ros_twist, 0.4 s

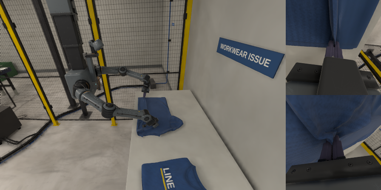R 675 -306 824, 34 62 -71, -46 77 45, 7. L 610 211 829, -20 2 -98, -97 9 21, 3. Base. Camera 502 -1300 1713, 5 87 -49, 100 -9 -5

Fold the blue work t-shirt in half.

right_twist: {linear: {x: -0.028, y: 0.004, z: -0.003}, angular: {x: 0.00, y: 0.00, z: 0.00}}
right_gripper: {position: 0.000}
left_twist: {linear: {x: 0.001, y: -0.001, z: -0.004}, angular: {x: 0.00, y: 0.00, z: 0.00}}
left_gripper: {position: 0.000}
cmd_vel: {linear: {x: 0.000, y: 0.000}, angular: {z: 0.000}}
